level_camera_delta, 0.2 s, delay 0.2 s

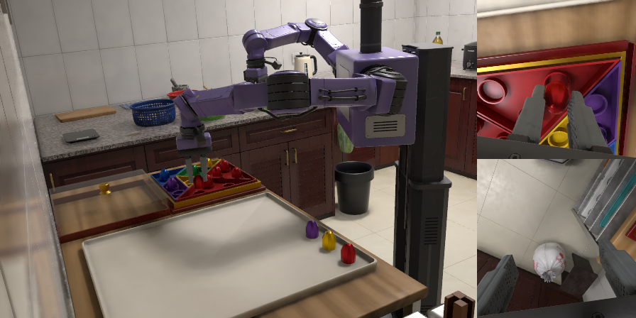R 50 302 1611, 0 100 0, -42 0 -91, 94. L -151 428 1187, 0 100 1, -99 0 -15, 29. Base. Camera 502, -2 31 95, 100 8 0

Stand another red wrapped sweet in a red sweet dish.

R500500500 L499519500500500500496 B500500500
